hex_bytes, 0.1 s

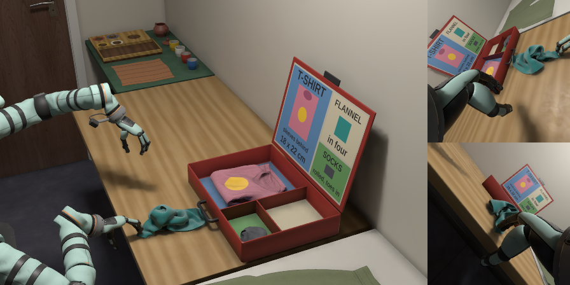R -279 1095 1297, 34 93 14, 80 -37 48, 69, tips 12 -2 105, 17 80 106, 4 80 105. L -271 935 1533, 0 100 0, -98 0 22, 35, tips 13 -16 105, 18 -63 105, 4 -63 105. Base. Camera 1882, -1 51 86, 100 2 0

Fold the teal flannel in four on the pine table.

7F582781A80080080021C8008008008008127FF7F18137FF80080080080080080091F800800800800800800800800800800800800
